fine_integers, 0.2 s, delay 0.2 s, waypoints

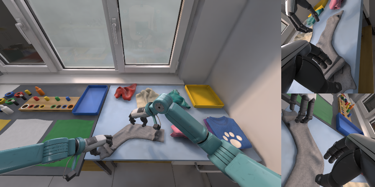R 479 13 793, 0 0 -100, 34 94 0, 40, tips 15 19 124, 21 74 125, 4 75 126. L 367 186 743, 6 -6 -100, -65 75 -9, 47, tips 15 -16 125, 21 -77 125, 4 -78 125. Base. Head 0 43. Camera 177 0 1303, 73 0 -68, 0 -100 0
47911,1290,79277,-5465,-30929,-45,3993,1494,1940,12436,2127,7394,12525,408,7472,12568,36679,18625,74277,-10825,29098,-1232,4677,1490,-1591,12456,2102,-7750,12550,379,-7787,12542,0,0,0,13,7488

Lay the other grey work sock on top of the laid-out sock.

47905,1271,79226,-5464,-30929,-44,3980,1485,1968,12434,2112,7426,12492,380,7385,12507,36679,18625,72877,-10829,29106,-1234,4703,1503,-1512,12459,2101,-7788,12573,377,-7812,12546,-53,22,3,-86,7497
